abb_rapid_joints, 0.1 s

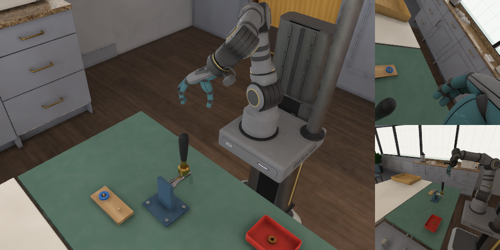R joints 104 21 135 99 -52 96 89, 395 -10 351, 0 0 -100, 47 -88 0, 60, tips 13 3 104, 20 76 105, 5 75 105. Torso joints 502. Base. Camera 943 516 899, -54 -55 -64, -72 70 0
MoveAbsJ [104.0,20.9,134.5,99.3,-52.0,95.9,89.0], vmax, fine, tool0;
g_MoveTo 59.9;
Set_thumb [13.0,2.9,104.2];
Set_index [20.2,75.6,105.0];
Set_middle [5.2,75.2,104.9];
Set_torso [502.2];
Set_base [0.0,0.0,0.0];

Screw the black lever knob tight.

MoveAbsJ [103.9,20.7,134.3,99.4,-51.8,95.7,89.1], vmax, fine, tool0;
g_MoveTo 60.3;
Set_thumb [12.4,2.3,103.8];
Set_index [20.2,76.5,105.3];
Set_middle [5.2,75.2,104.8];
Set_base [0.1,-0.2,0.0];
